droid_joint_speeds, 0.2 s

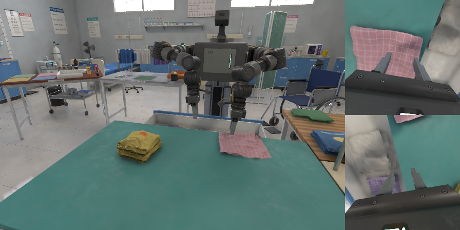R joints 98 15 -107 88 -66 7 75, 572 -83 872, 7 15 -99, 100 0 7, 44. L joints 93 10 -109 63 -69 13 56, 635 116 838, 3 -10 -99, -100 -1 -3, 59. Torso joints 676. Base. Camera 1576 63 1277, -89 -25 -37, -27 96 0

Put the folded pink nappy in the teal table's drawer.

[-0.03, -0.47, -0.05, -0.49, 0.09, 0.14, -0.03, 0.60, 0.05, 0.43, 0.08, 0.57, -0.02, -0.19, 0.13, 0.50, -0.008, 0.000, 0.000, 0.00]
